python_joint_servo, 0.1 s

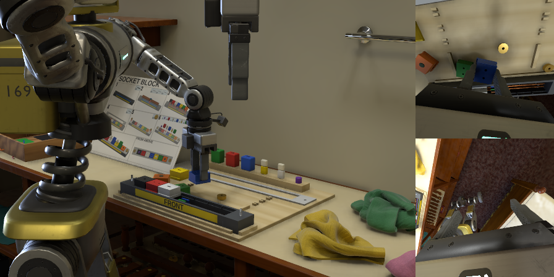R joints -3 114 32 113 -56 104 -145, 313 -345 1229, 0 0 -100, 0 -100 0, 110. L joints 84 98 -119 123 69 -60 59, 248 414 862, 0 0 -100, 48 -88 0, 38. Torso joints 473. Base. Camera 273 -1180 1361, 0 97 -24, 100 0 0
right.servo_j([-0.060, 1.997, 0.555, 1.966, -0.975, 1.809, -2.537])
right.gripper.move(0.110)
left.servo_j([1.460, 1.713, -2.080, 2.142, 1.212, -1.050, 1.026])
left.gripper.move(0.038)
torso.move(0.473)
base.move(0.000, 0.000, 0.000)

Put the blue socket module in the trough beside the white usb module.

left.servo_j([1.437, 1.736, -2.035, 2.235, 1.190, -1.098, 0.814])
left.gripper.move(0.033)
